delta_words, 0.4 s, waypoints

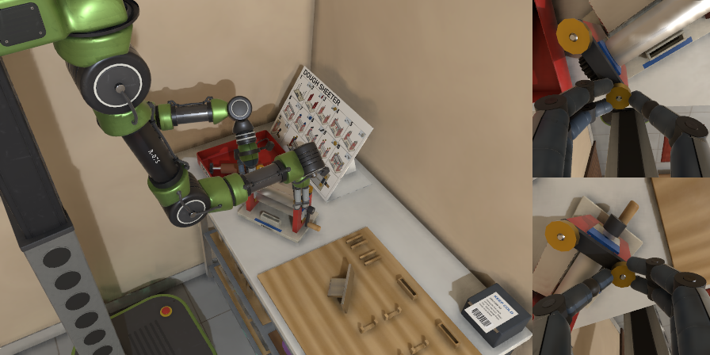R 90 1073 1031, 0 100 0, 18 0 -98, 15, tips 0 -17 144, 12 14 145, -12 16 146. L -59 1073 1120, 0 100 0, 35 0 -94, 15, tips 0 16 144, 12 -17 146, -12 -15 145. Base. Camera 1223, 0 69 73, 100 0 0

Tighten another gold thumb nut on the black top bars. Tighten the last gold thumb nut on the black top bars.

R left 2 up 1 near 1 cw 5 close 15t500521491i500485494m500483493 L right 1 up 1 away 2 cw 5 close 15t500483493i500514495m500507498 B500500500
